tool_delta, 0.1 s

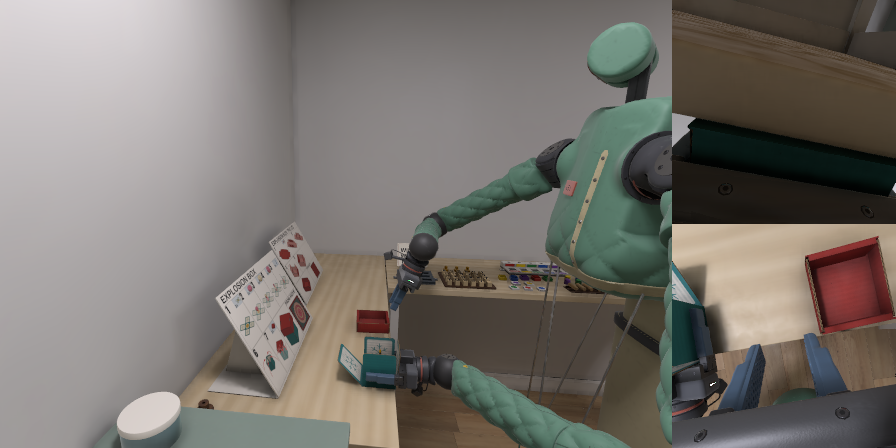R 188 469 995, -40 92 3, 9 1 100, 38. L 99 571 819, -99 0 13, -13 0 -99, 90. Base. Camera 1457, 0 20 98, 100 0 0

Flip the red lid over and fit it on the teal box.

R483556503500515499500 L500500500500500500499 B500500500
